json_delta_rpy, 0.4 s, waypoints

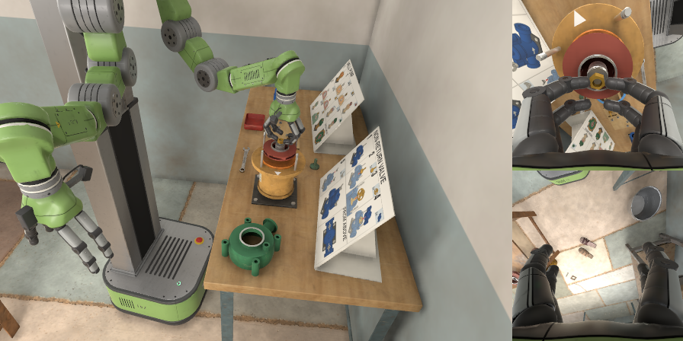R 204 -590 304, 0 0 -100, 99 -17 0, 126, tips 18 -74 147, 18 74 147, -18 74 147, -18 -74 147. L 516 30 218, 3 7 -100, -96 28 -1, 19, tips 18 17 131, 18 -18 131, -18 -17 131, -18 17 130. Base. Camera 619 -922 836, -15 77 -62, 97 23 5

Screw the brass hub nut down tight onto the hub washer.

{"right": {"position": {"x": -0.2, "y": 0.3, "z": 0.1}, "rotation": {"roll": 0.0, "pitch": -0.1, "yaw": 0.0}, "index": {"index_x": 0.0, "index_y": -0.1, "index_z": 0.0}, "middle": {"middle_x": 0.0, "middle_y": -0.1, "middle_z": 0.0}, "ring": {"ring_x": 0.0, "ring_y": 0.1, "ring_z": 0.0}}, "left": {"position": {"x": 2.5, "y": -0.4, "z": -1.7}, "rotation": {"roll": -0.2, "pitch": 0.3, "yaw": -7.1}, "thumb": {"thumb_x": 0.0, "thumb_y": -0.8, "thumb_z": -0.8}, "index": {"index_x": 0.0, "index_y": 2.5, "index_z": -1.6}, "middle": {"middle_x": 0.0, "middle_y": 7.2, "middle_z": -1.5}, "ring": {"ring_x": 0.0, "ring_y": -7.1, "ring_z": -1.5}}}
